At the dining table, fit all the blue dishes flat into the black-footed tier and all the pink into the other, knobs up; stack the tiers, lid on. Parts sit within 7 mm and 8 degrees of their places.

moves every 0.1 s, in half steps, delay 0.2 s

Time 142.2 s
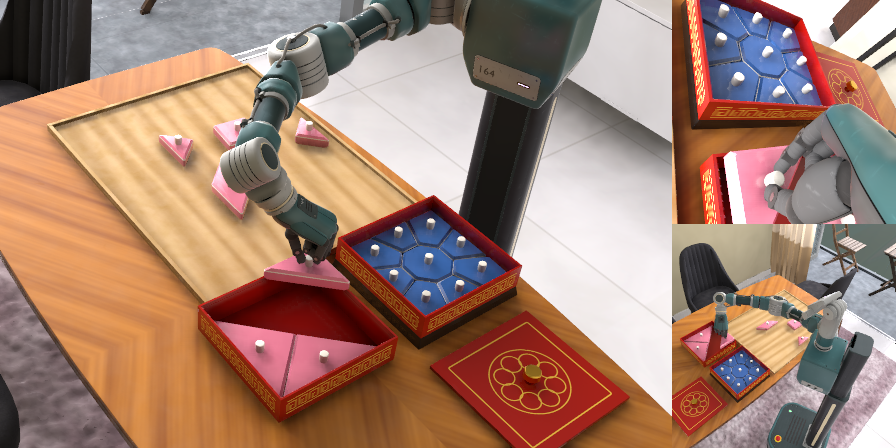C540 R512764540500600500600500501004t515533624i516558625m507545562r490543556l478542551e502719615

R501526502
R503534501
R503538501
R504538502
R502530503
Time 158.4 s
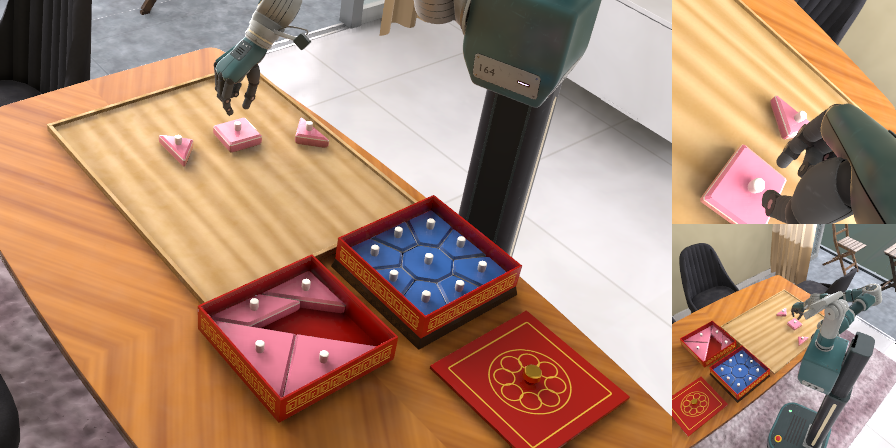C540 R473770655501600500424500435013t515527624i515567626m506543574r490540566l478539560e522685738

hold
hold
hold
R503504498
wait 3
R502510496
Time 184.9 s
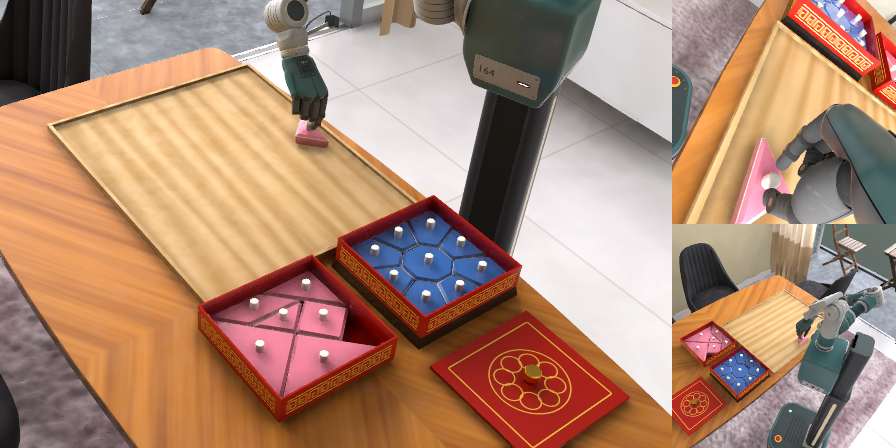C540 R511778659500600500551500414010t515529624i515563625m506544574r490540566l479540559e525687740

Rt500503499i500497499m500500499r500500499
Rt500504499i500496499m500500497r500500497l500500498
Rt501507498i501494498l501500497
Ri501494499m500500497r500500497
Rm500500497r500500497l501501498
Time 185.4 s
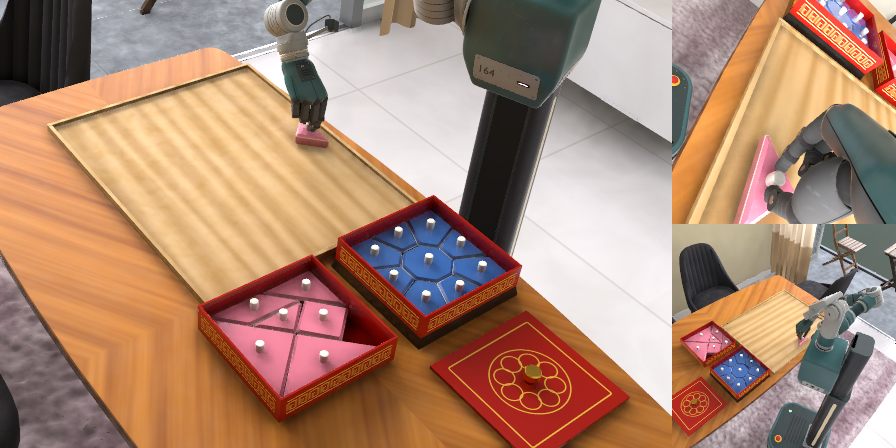C540 R511779660500600500551500414004t515533623i516559624m506544572r490540564l479539558e524688740

Rt500505499m500500497l501501498
Rm500500497r500500497l500500498
Rt500506499i501495498m500500497l500500498
Ri501494498m500500497r500501497l500500498
hold
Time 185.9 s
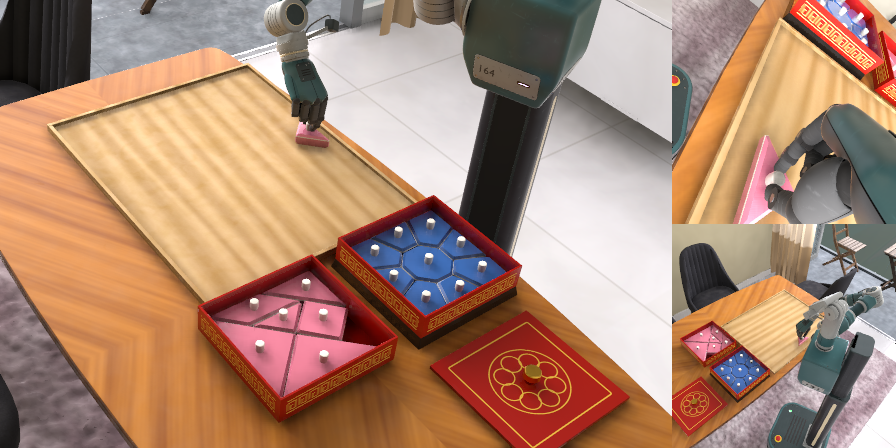C540 R511779660500600500551500414003t515533623i516558625m506544568r490540560l479540555e524688740

Rm500500497r500501498l500501498
hold
R501496497
R501484497t500507498m500501499r500501499l500501499
R502470499
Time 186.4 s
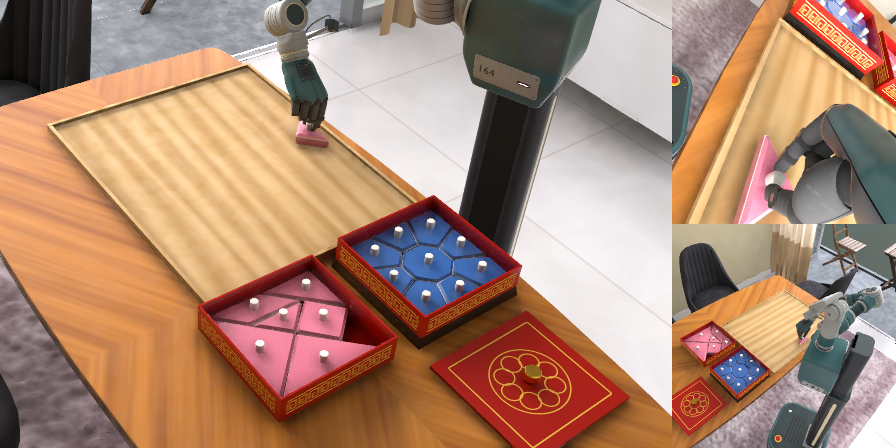C540 R511778659500600500551500414003t515533624i516558624m507544563r490541557l478541551e524687740

R502450496
R504432488t501506498r499501499
R508432464
R511446440
R516468414
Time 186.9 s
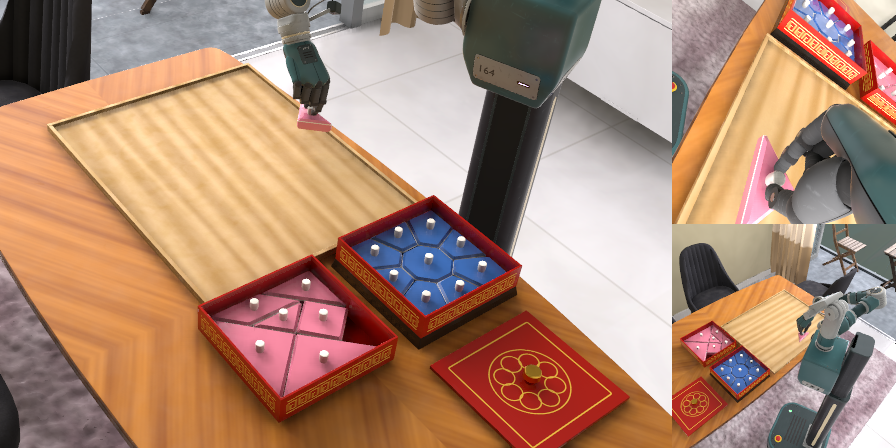C540 R511766658500600500551500414004t515533623i516559625m507545563r490542556l478541551e529685742

R518484398
R521494389
R521500389
R522502391
R522502391
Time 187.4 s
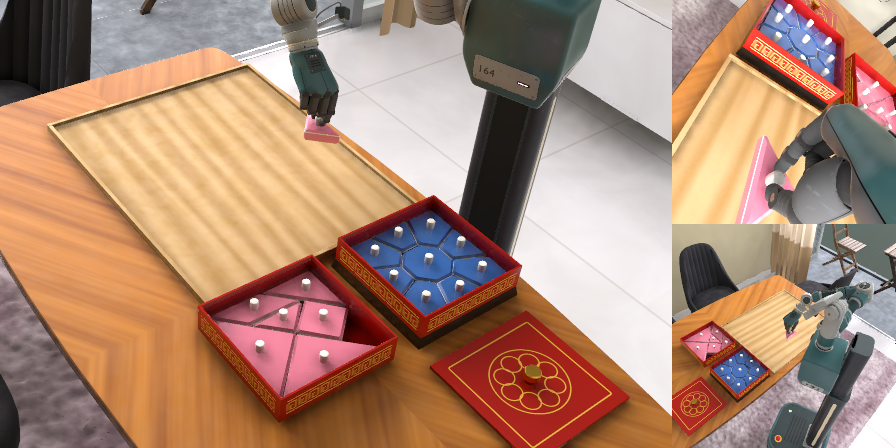C540 R516760631500600501551501414004t515533623i516559625m507545563r490543556l478542551e507691728

R522500391
R523500392
R523500392
R523500392e458556391
R522500393e469546389
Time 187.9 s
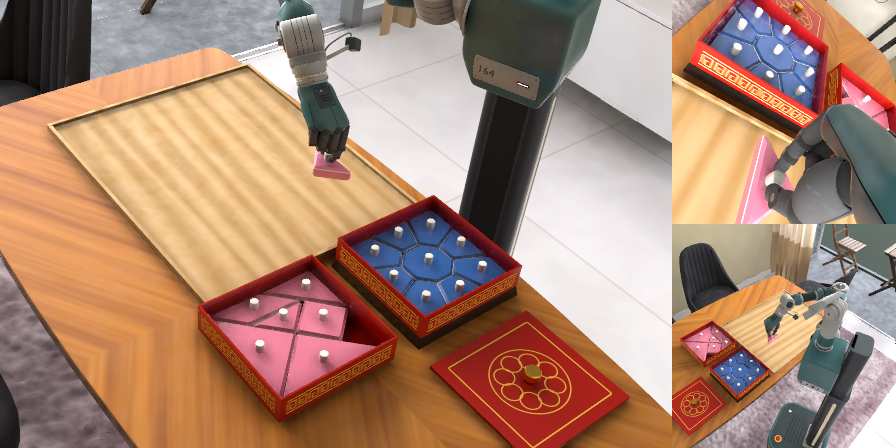C540 R520760603500600501551501414004t515533623i516559625m507545563r490543556l478542551e489710701

R523500395e478536385
R523502395
R523500395
R523500395497500499500
R523500395
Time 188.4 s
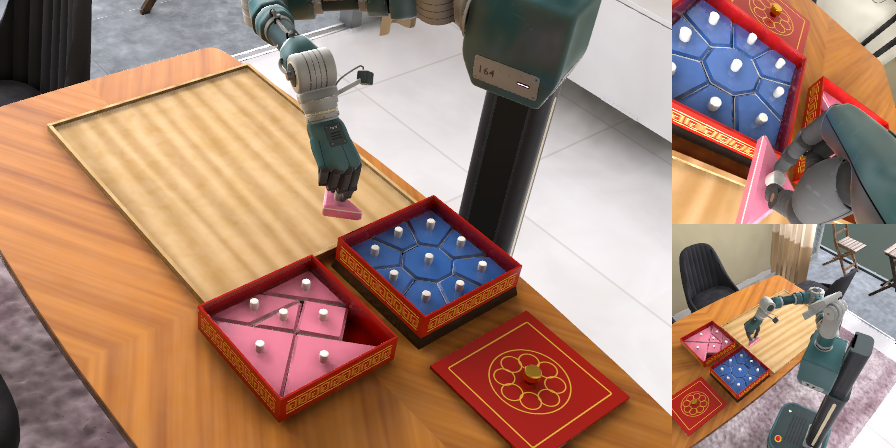C540 R525760574500600501551501414004t515533623i516559625m507545563r490543556l478542551e484721669

R523500395
R523500395
R523500395t502506499
R523500395
R521502396
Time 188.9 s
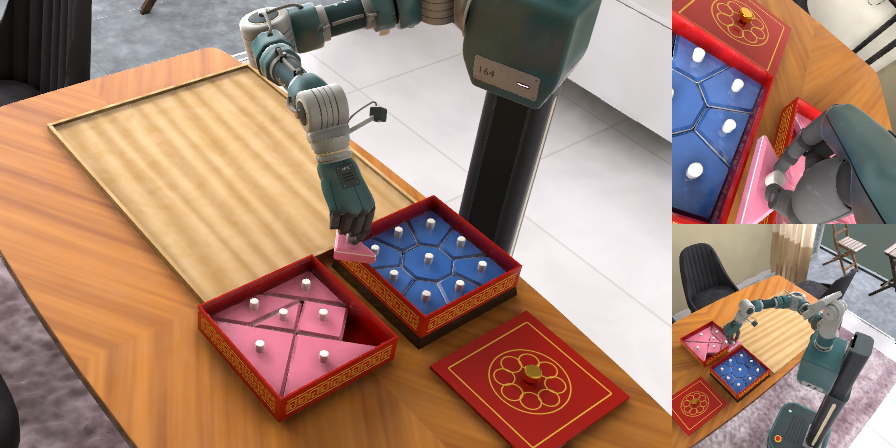C540 R531760546501600500551500414004t515533623i516559625m507545563r490543556l478542551e489725641

R522502400
R519506412e544488421
R516514425e542488432
R509522451
R505526475
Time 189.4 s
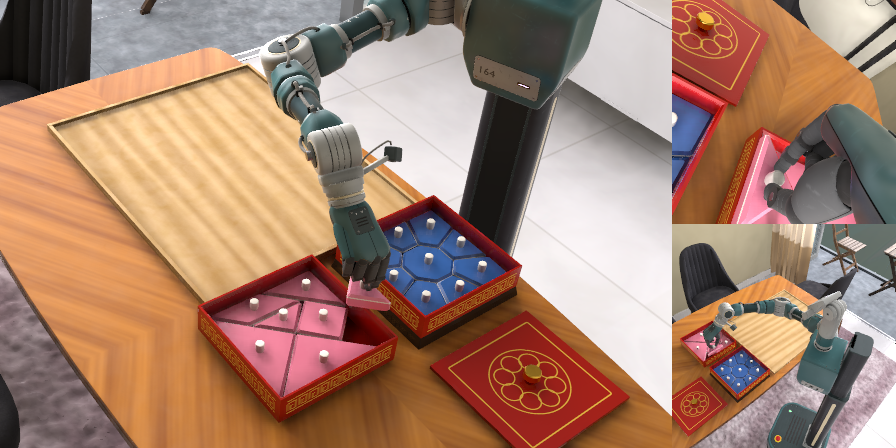C540 R535761521500600501551500414004t516533624i516559625m507545563r490543556l478542551e501724619

R500518493
R502508499
hold
hold
hold
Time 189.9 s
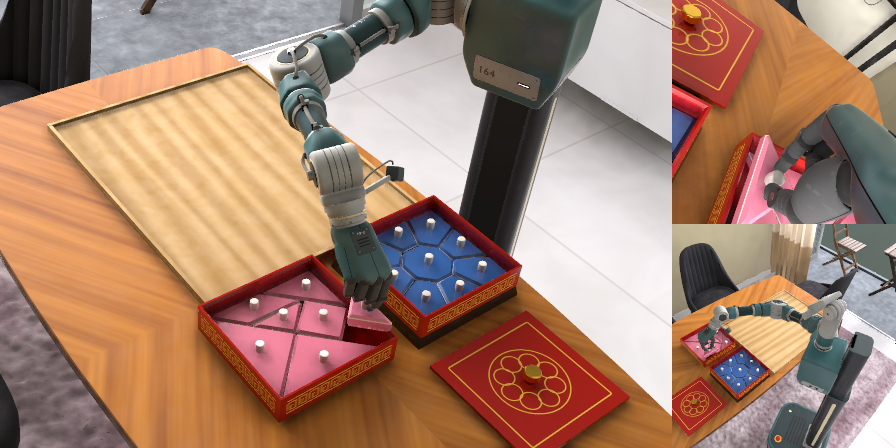C540 R536764517500600500551500414004t516533624i516559625m507545563r490543556l478542551e503725616

hold
R502500503
hold
hold
R503500501
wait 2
R501502502501498502500
R501504502
R501510502499498503500t500507498
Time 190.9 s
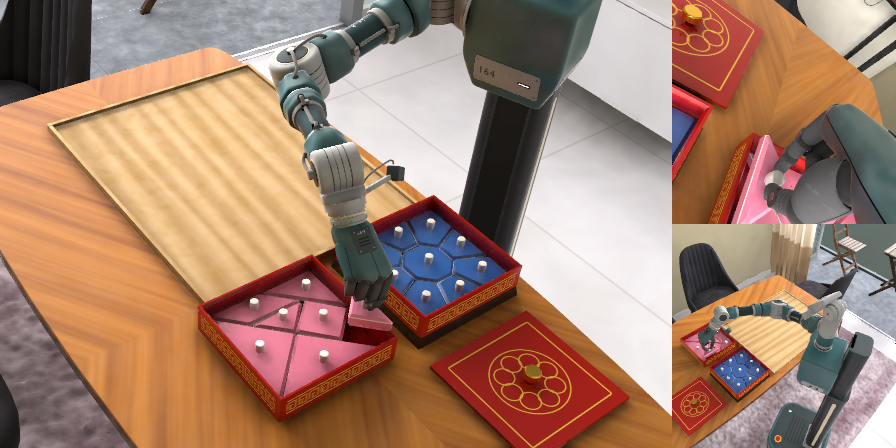C540 R536764518500600500551500414004t516533624i516559625m507545563r490543556l478542551e503725616

R501518502
R501528502500498500500
R501536502
R503540501
R503538501
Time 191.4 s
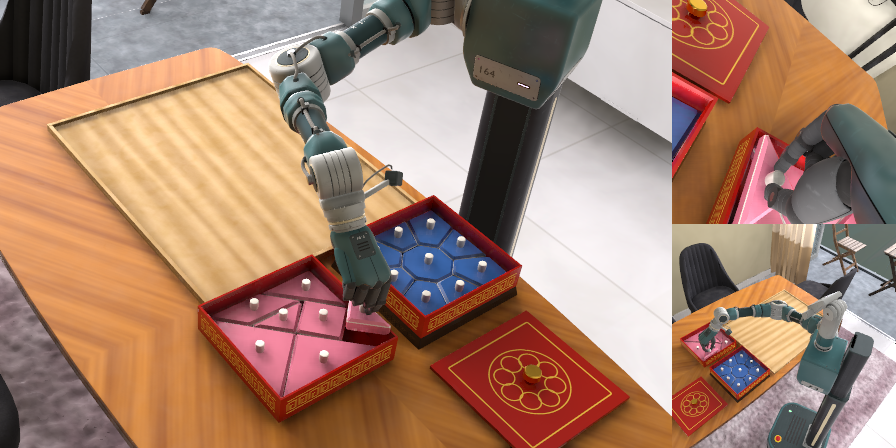C540 R535768518499600500553500415004t516533624i516559625m507545563r490543556l478542551e503727617

R503532501
R501528502
R501520502
R503514501
hold
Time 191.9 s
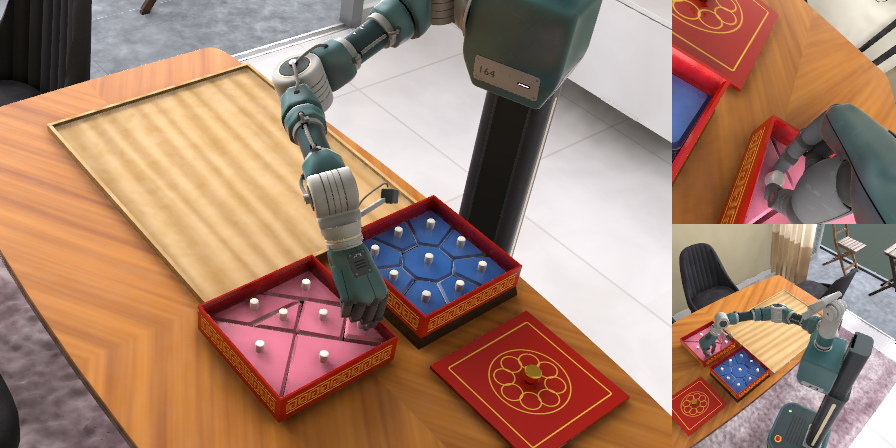C540 R535777518499600500553500415004t516533624i516559625m507545563r490543556l478542551e505731617

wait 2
Rt500503499i500497499
Rt500499500i500499500
Ri500501500
Rt500498500i500502500
Rt500498500i500502500
Ri500502500
Ri500502500m500500502r500499502l500499501
Rt500499500i500503500m500499505r500499504l500499504
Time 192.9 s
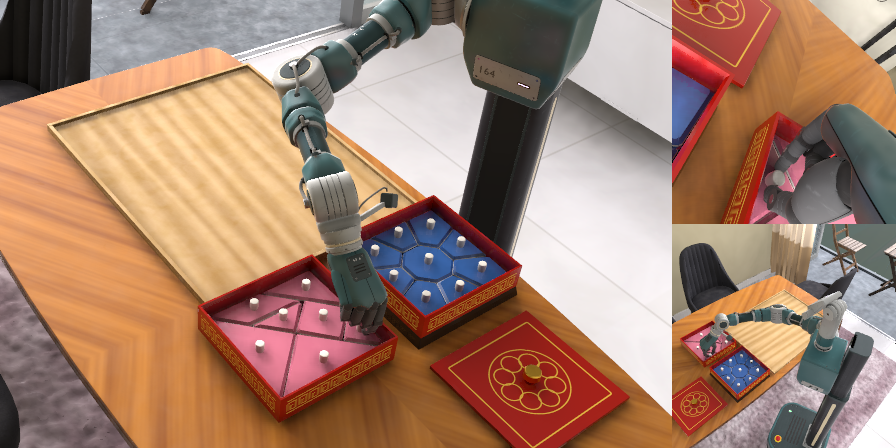C540 R535778518499600500553500415007t516531624i516561625m507545563r490543556l478542551e505732617

R503494501t499498500i499503500m500497506r500498508l501498506
R503482501m500500505
R503462501m500501504r500500504l500500502
R503444501i500500501m500501504r500500502l500500502
R503442501m499500502r500500502e491462494
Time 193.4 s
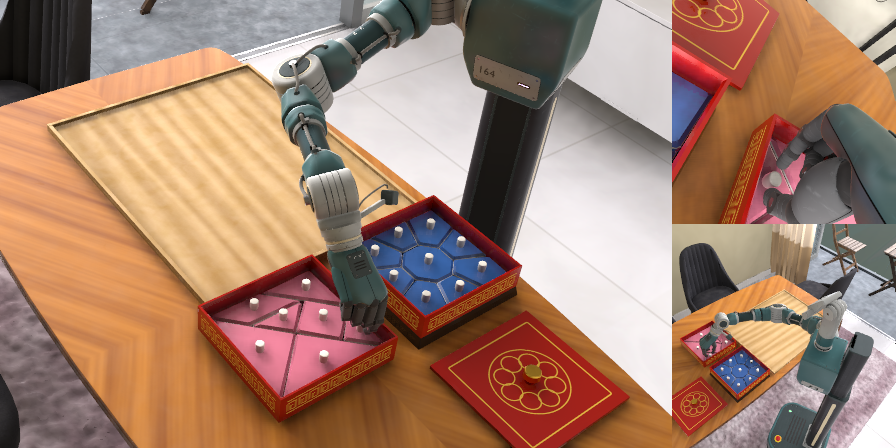C540 R535774518499600500553500415011t515529624i515565625m507544569r490540563l478539557e504731617

R503456501m499500502l501499503
R503472501m500500502l501500501
Rm500500502r500500501l501500501
hold
Rm500500501
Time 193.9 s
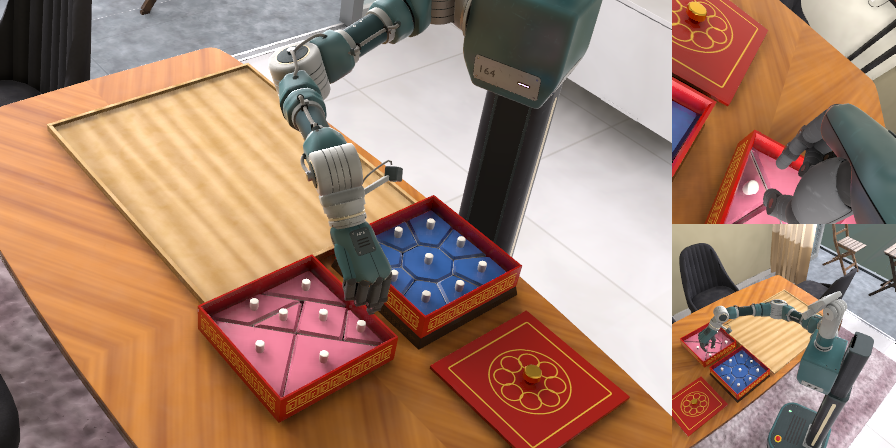C540 R535764518499600500553500415011t515529624i515565626m506544573r490540566l479539559e503725616

hold
Rt500499501i499502500m500500501
Rt500490503i500512502m499500512r500500503l500499501
Rt500476502i499526501m498509532r500501525l501497514
Rt500466499i503531499m497537547r497527551l499509538
Rt501469496i506528496m498560537r496559550l493542547
Ri506517497m500552518r497559529l491563529
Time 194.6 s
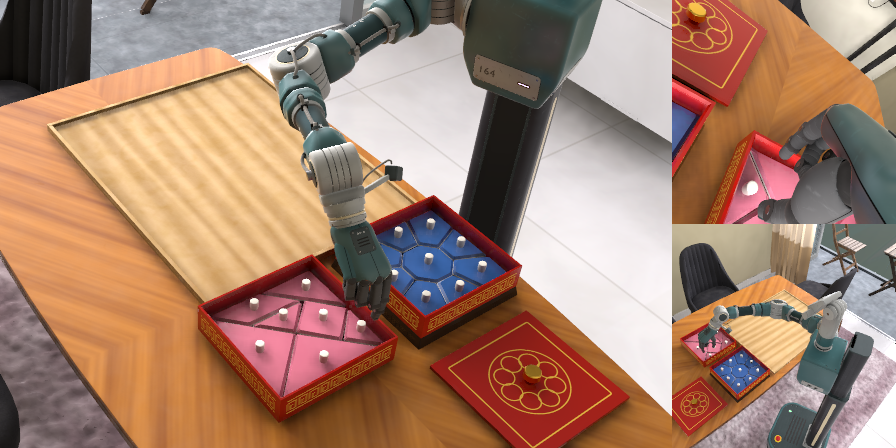C540 R535764518499600500553500415037t515513627i515584628m505547597r490539582l480536568e503725616

Rm501528503r501541505l494552506
Rm501510500r501517498
Rt500499500r501508499l501511495
Rm500502499
hold
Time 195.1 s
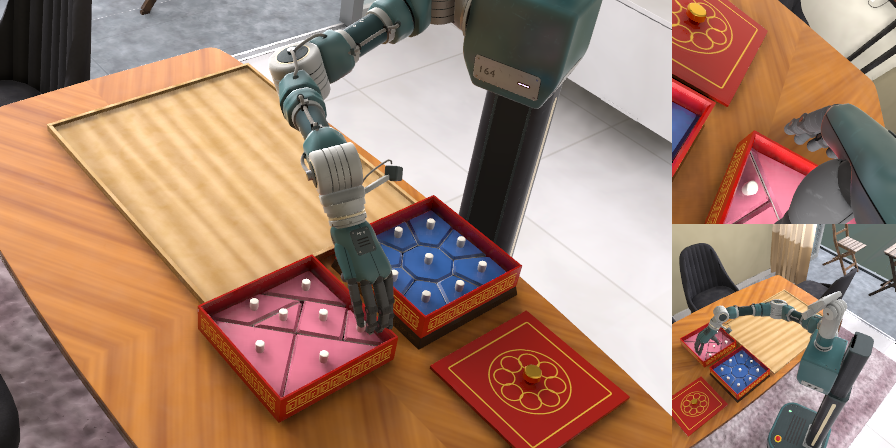C540 R535764518499600500553500415096t515488623i521606624m504605626r487605622l472599605e503725616

hold
R494500506496500500500t500509501i500496501m500496500r500496500l500498501
R485498510491498497500t500515501i500491501m500490500r500490500l500494503
R471496518484496494500t500516501i500488501m500487500r500489500l500492504
R460496523477494491500t500514500i500487500m500487500r500489500
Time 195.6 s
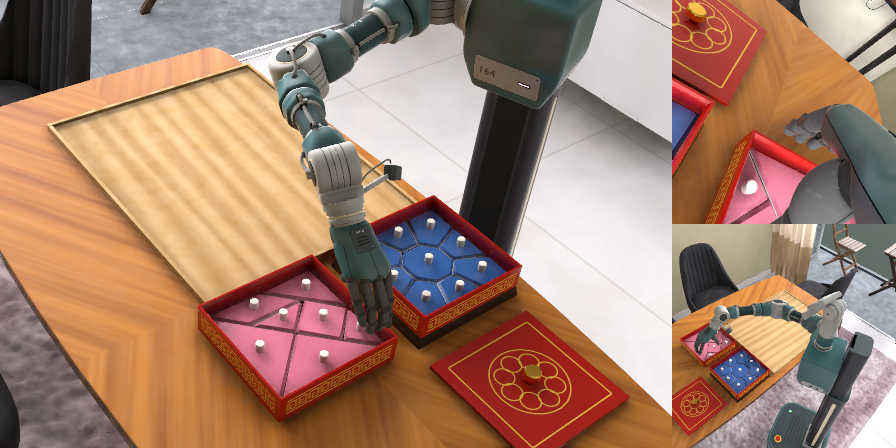C540 R534764518499600498553498415096t515492624i521603625m504604625r488605622l472603603e502725617

R450500530472494490500t499514500i500488500m500487500r500489500l500496502
R444502531470494486500t499514500i500488500m500488500r500489500l500493503
R442502532469492485500t500513500i500488500m500488500r500489500l500488503
R442504532469492485500t500510500i500488500m500488500r500489500l500484502
R442506532469492485500t500502500i500489500m500489500r500488500l500487500
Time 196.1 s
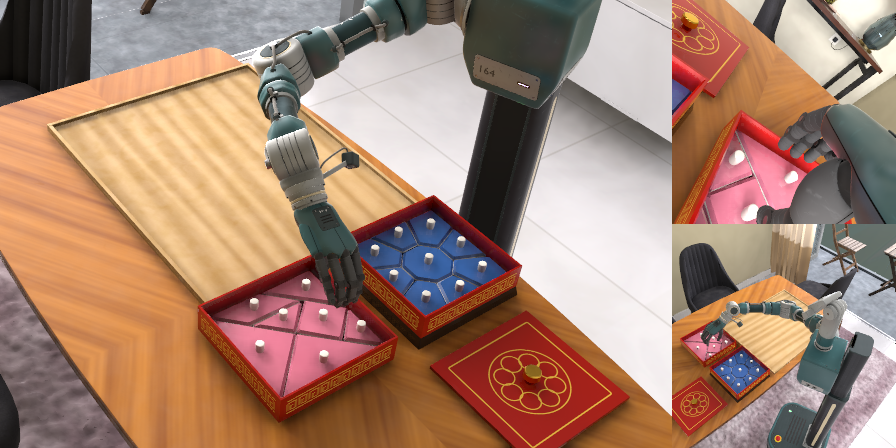C540 R521763525512595472557471423049t515517624i521581625m504582625r488585622l472590609e495735636

R442506532469492485500t500501500i500495500m500495500r500490500l500490499
R442506532469492485500t500501500i500496500m500496500l500496500
R442506532469492485500t500502500l500497500e509534532
R442506532470492483500t500502500i500497500m500499500
R444508531470492483500t501511498i500493499m500497500
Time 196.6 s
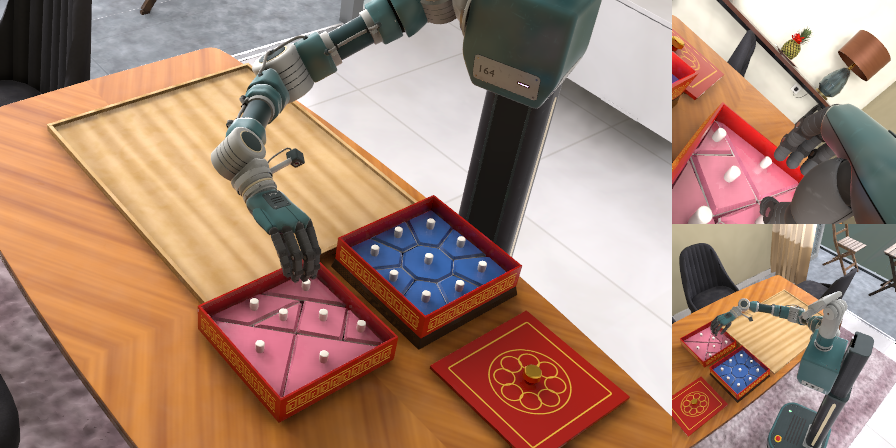C540 R507763532526583450556445438035t515522624i521571625m504571625r488572622l472575609e495744647

R451510527473494484500t500501500i500501500m499500500
R459512524477494486500i500502500
R469510518482496490500m500501500
R482508512488496493500
R493504507
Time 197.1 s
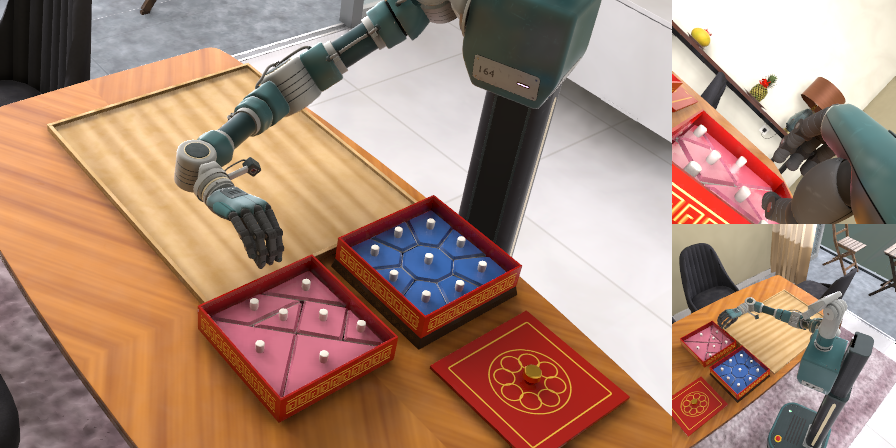C540 R493764539540563433549424458031t515524624i521570625m504570625r488571622l472573609e500753649

hold
hold
hold
R502506499500502500500
R502512499
R503524501
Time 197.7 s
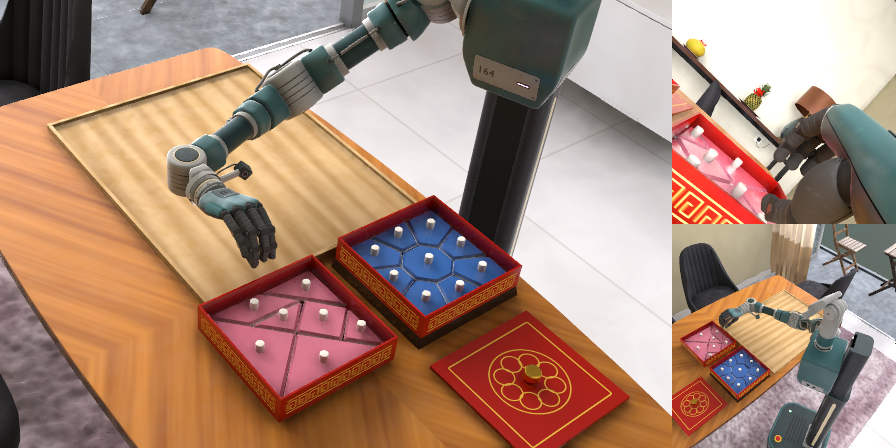C540 R492765540542561432548422460032t515524624i521570625m504570625r488571622l472573609e500753648

R503532501
R504540500
R505542497
R507542496e505500485
R507538496
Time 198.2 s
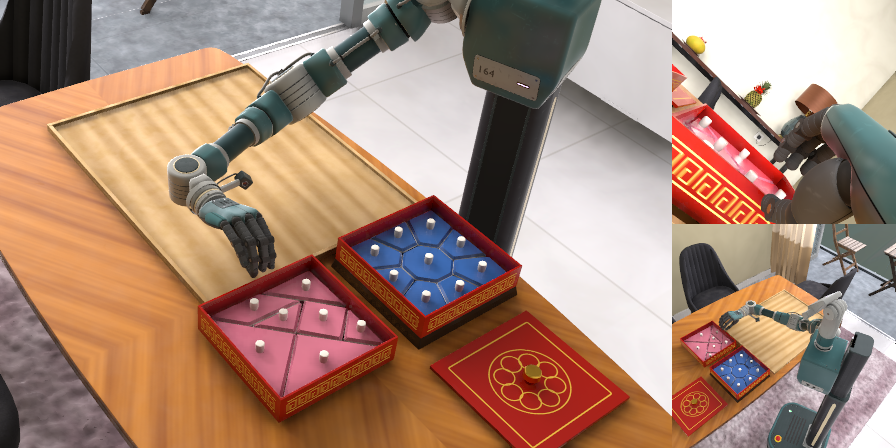C540 R492772539541561432548422460032t515524624i521570625m504570625r488571622l472573609e503755646

R505532497
R506526498
R506518498
R503512498
R503514498
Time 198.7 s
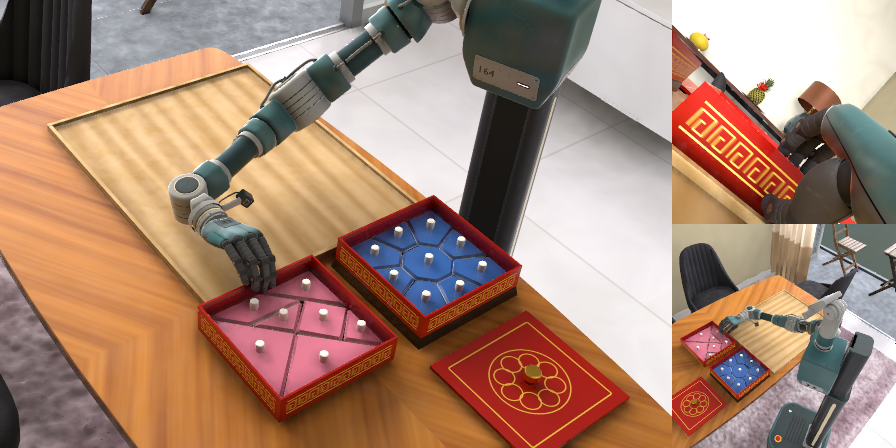C540 R493780538541560432548422460032t515524624i521570625m504570625r488571622l472573609e504756643

R505514497502500499500t501496501
Rt501500501i500497500m500498500r500496500l500497500
Rt501502501i500495500m500495500r500494500l500495500
Rt500498500r500494500l500495500
Ri500495500m500495500r500494500l501495500
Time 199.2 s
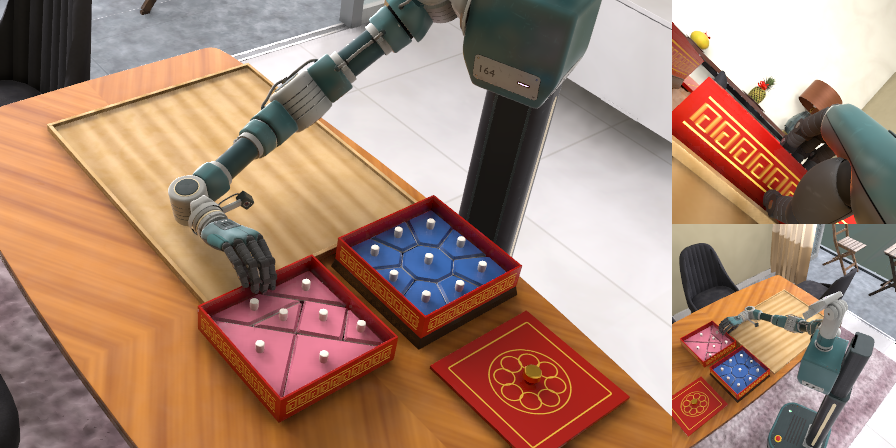C540 R492781538541561432548422459027t515528624i521570625m504570625r488570622l472573609e505756642

Ri500495500m500495500r500494500l501495500
Ri500495500m500495500r500494500l500495500
Ri500501500m500495500r500494500l500501500
Rm500495500r500499499l500501500
Rt501498501m500495500r500500499
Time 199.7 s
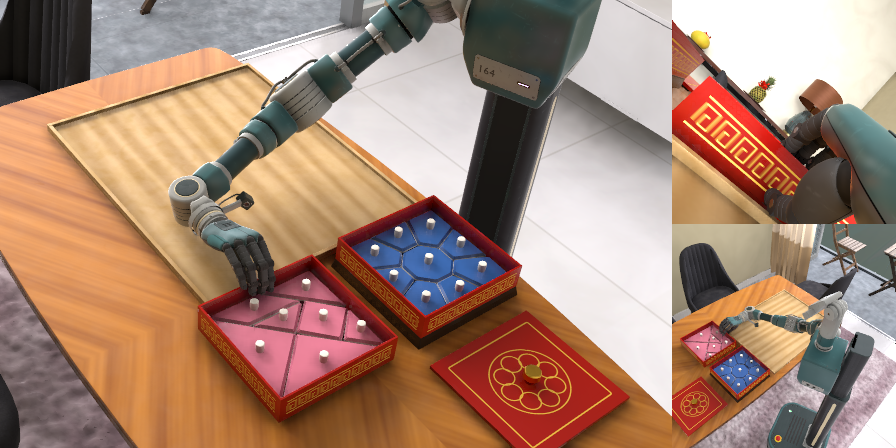C540 R493781538541561432548422459019t514529624i521563626m504562625r488561622l472566609e505756642

Rm500495500
Rm500495500
Rt501505499i500496499m500498499
Rt503521494i499488497m500495497r500497499l500499500
Rt503522493i499488496
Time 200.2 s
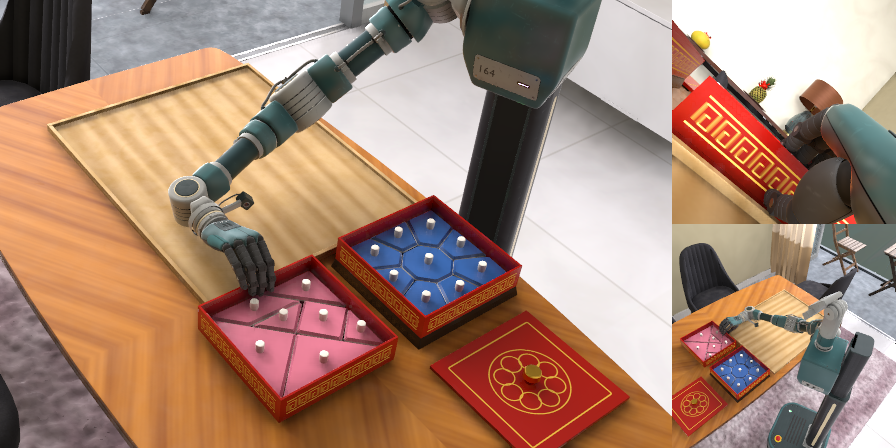C540 R492781538541561432548422459017t514528624i521565626m504556626r487561622l472567609e505756642

Rt503521493m500493497r500496499l500498500
Rt503522493i500490497m501492497
Rt503523492m501492496r501495498
Rt503524491i500490497l501497499
hold
Rt503526490i499489496m500491495
hold
Rt503527489i500488496m501490495l500498500
Rt504529489
Rt504529488
Rt503530487i499487496m500489495r500495498
Rt503531486l501497500
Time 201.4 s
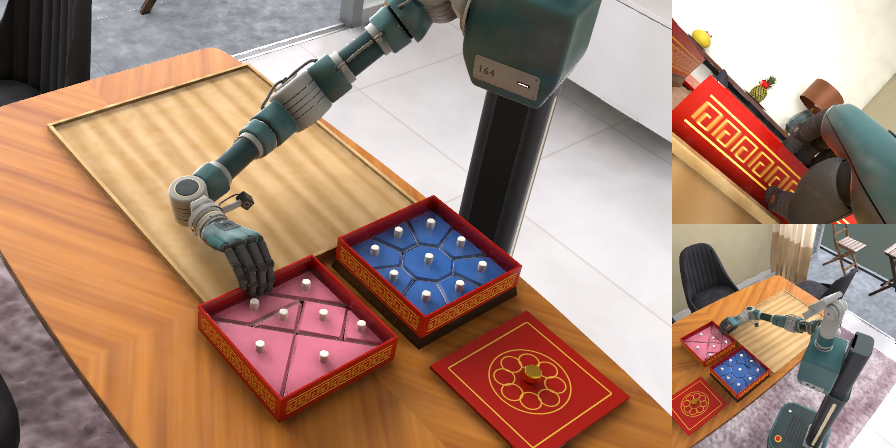C540 R492782538541562432548423459012t515531624i521561624m504557625r488560622l472566609e505756642

Rt504532486i499486496
hold
Rt504533485i499484494m501488494r501494498l501496499
Rt505534484
hold
R506510498t505536483r501493497
R508512497497498495500
R508506497
R508500497
R508488497
R508476497495500496500
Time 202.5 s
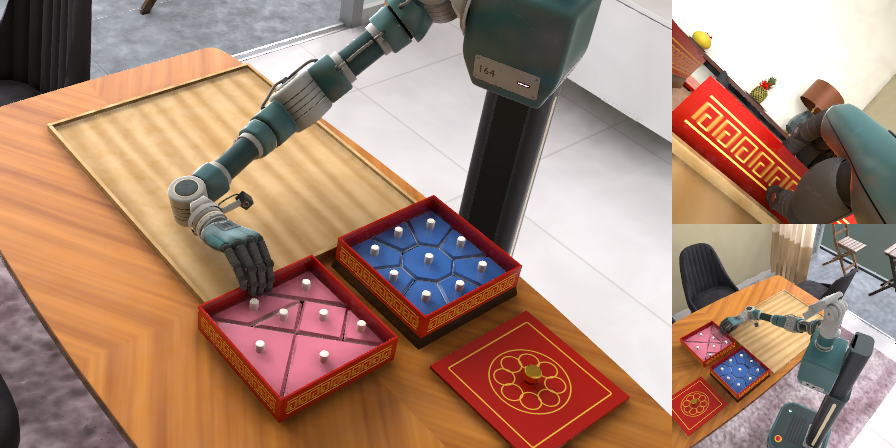C540 R492782538541562433549423459011t514532623i520561624m503556625r488560622l472566609e505756642

R506460498
R503444501
R500434504t505536482l499498500
R500426504
R504430507e484486515
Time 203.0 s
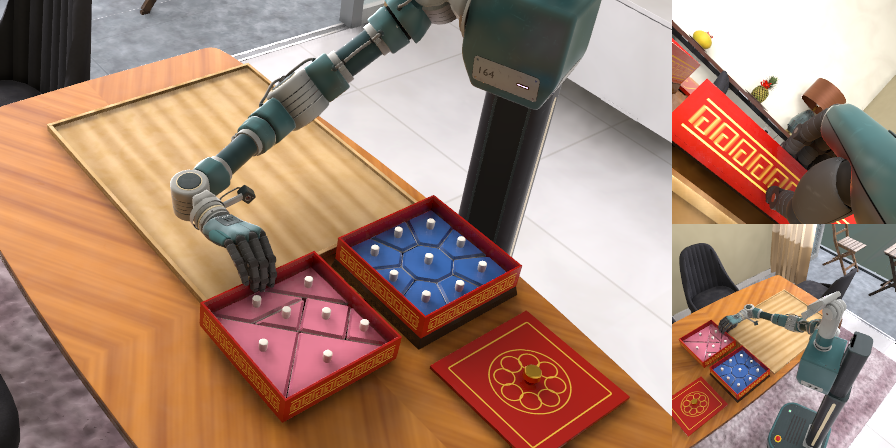C540 R493776537541563434549424458011t514532624i520560624m503555625r488560622l473565609e503755644

R511438510e487490520
R523452521i500486495l500497500e492500531
R534464530e497508543
R547476539e501516554
R555484545e506518561
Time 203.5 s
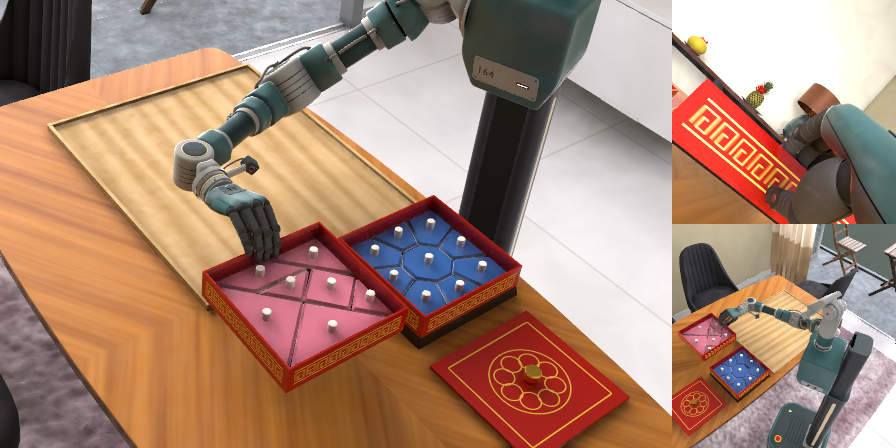C540 R495761540541563434549424458011t514532623i521560624m503555625r488560622l472565609e499753651

R561490551492500495500l501496499e506518565
R564494551e509516566
R565496553e511514565
R565494553e512510563
R568494554e513506561
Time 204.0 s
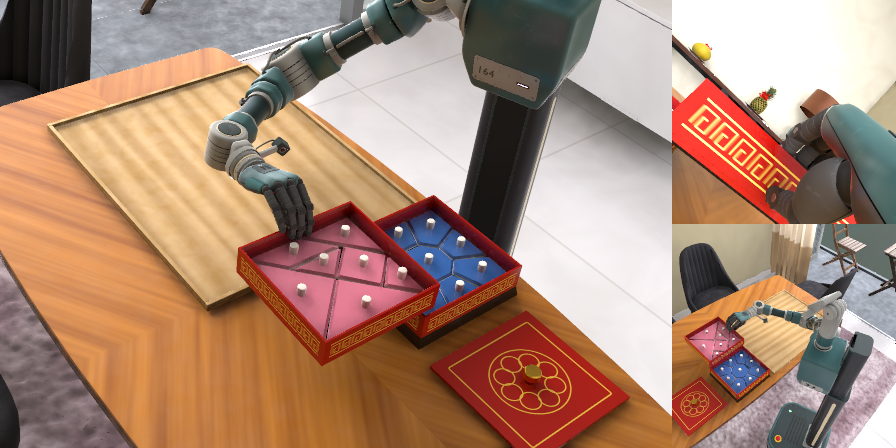C540 R509759551541563434549424458011t514532623i521560624m503555625r488560622l472564609e499755669

R568496554e515504560
R567496552e515504557
R565496553e517502556
R564496551e517500553
R562496548e517500549
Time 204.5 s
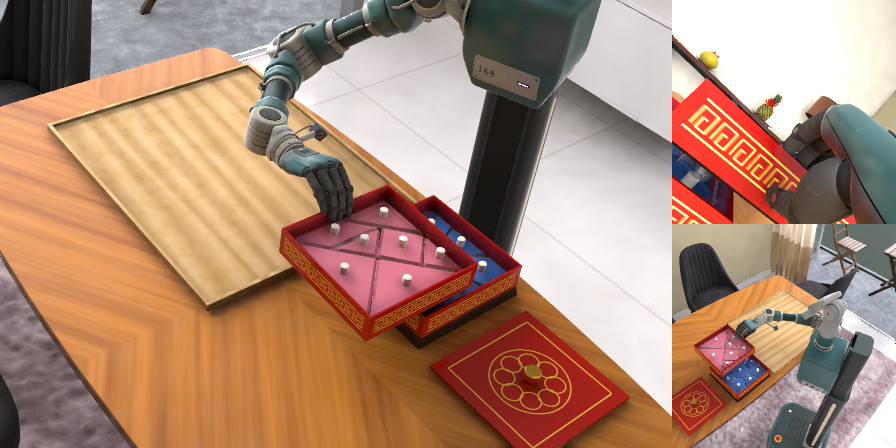C540 R526758565541562433548423458011t514531623i521560624m503555625r488560622l472564609e501754686

R556496542e517502541
R550496537e517502537
R545498533i499487496m502488493l500497500e517502534
R541498531e518504529
R533498526492500495500e518506524
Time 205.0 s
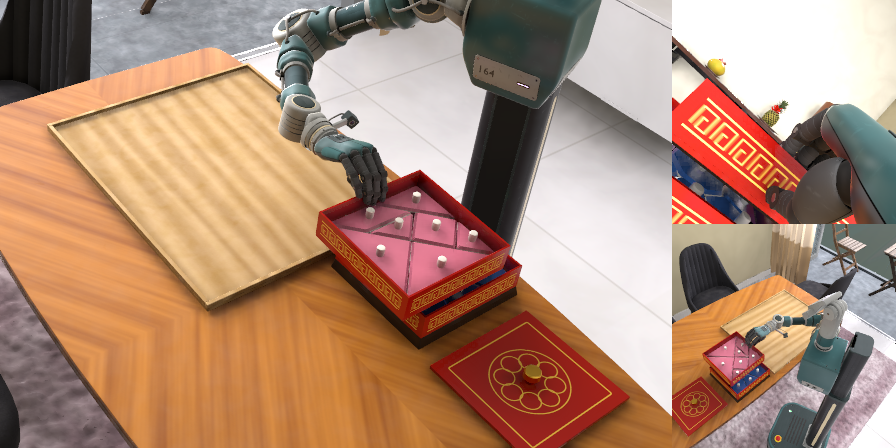C540 R542758578541562433548423458011t514532623i521560624m503555625r488560622l472564609e503751700

R527498520490500495500
R520500513t505537482i499486495m499489494r500492497l500496499
R515500509
hold
R506496501491500494500
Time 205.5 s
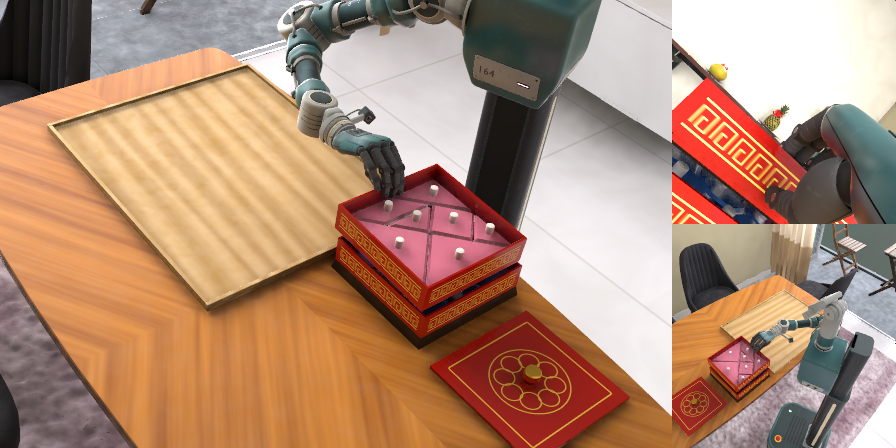C540 R549759583541561432548422459012t515531623i521561625m506555626r487560622l472563609e506751704

hold
hold
Rm499489493r501491496l501498500
hold
R506496498
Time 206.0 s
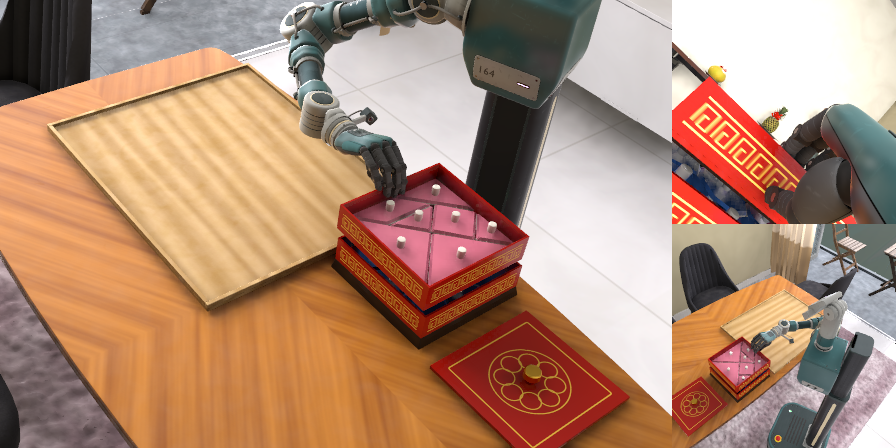C540 R549759584542560432547422460012t515531623i520561625m506555626r487560622l472563609e506751705

R506496498491500494500
hold
hold
hold
R506498501
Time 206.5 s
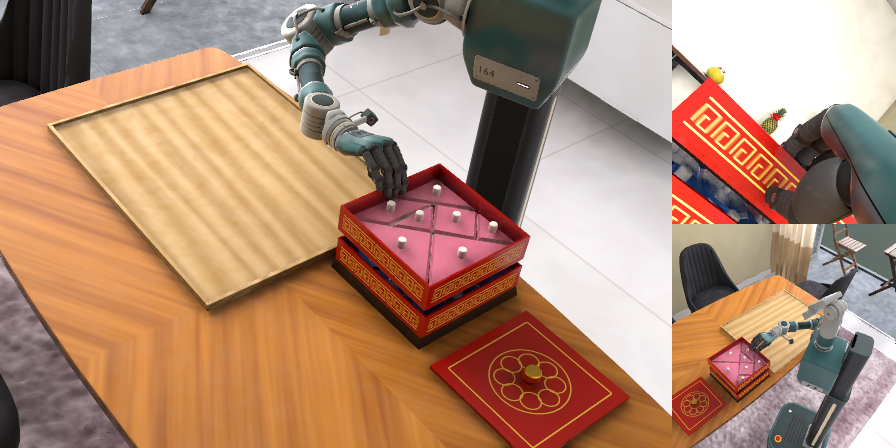C540 R550759583542559431547421461012t514531623i520561625m504555625r487560622l472563609e507752705

R506502501
R506506501492498495500
R504508502
R504510502491498494500
R504512502
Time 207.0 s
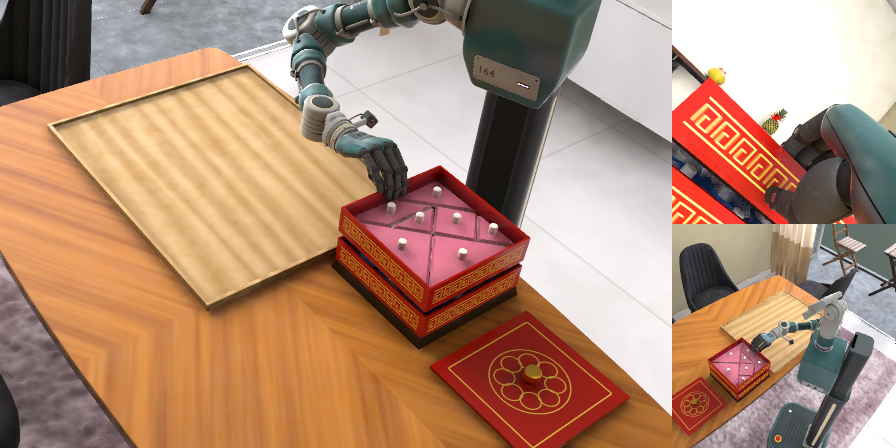C540 R550761584543559431547421461012t514531623i520561625m504555625r487560622l472563609e508754705

R504512500
R504510500
R503506501
R504502502
R503500501t504537482m501488493r501491496l502497499
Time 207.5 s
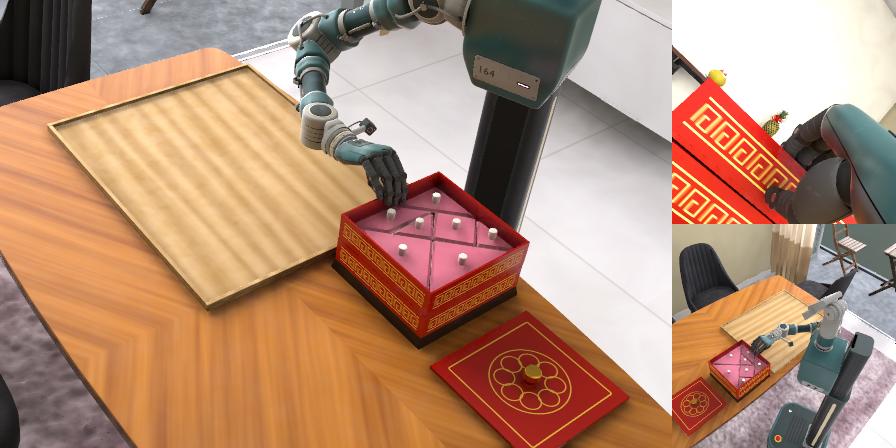C540 R550764584544558431547420462012t514531623i520561625m504555625r487560622l472563609e511757705

R503500501
hold
hold
R501498502l502498500
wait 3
R504502500500500500500t503534485i500488496m501489494l501498499
Rt501516495i500494498m501495497r501496498l500499500
Rt500499500i500501500m500501500r500501500l500501500
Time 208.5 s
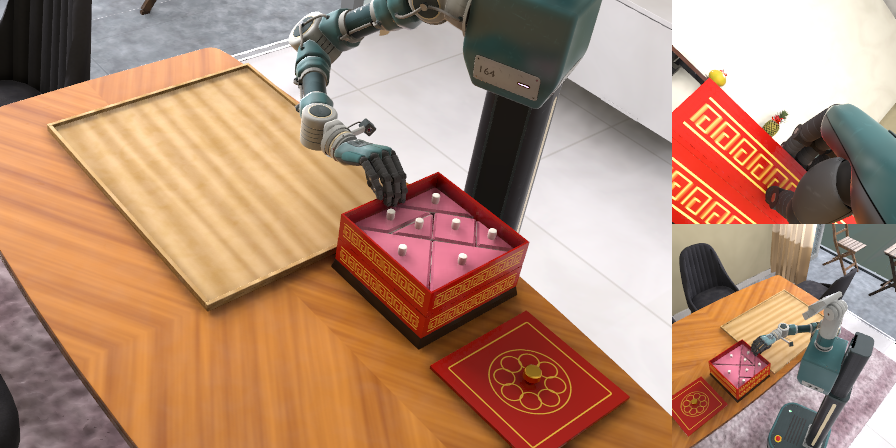C540 R550764584544558431547420462012t514531623i520561625m504555625r487560622l472563609e511757705

R503502501t500498500
Rt500497500i500501500m500501500r500502500l500502500
Rt500498500i500501500m500502500r500502500l500502500
Rt500496500i500503500m500504499r500504500l501504500
Rt501491501i500510500m500511499r500509499l501509500
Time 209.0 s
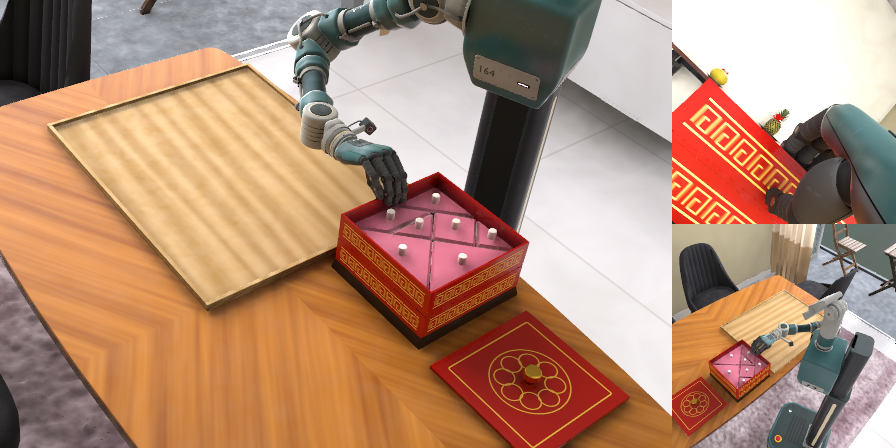C540 R550764584543559431547420462016t514530623i520563625m504557626r487562623l472565609e511756705

Rt502490501i501511500m500513499r501509499l501507500
Rt501495501i501506500m500510500r501506499
Rt501500500i501500500m500504500
R502492499i500497500
R503478498t500502500
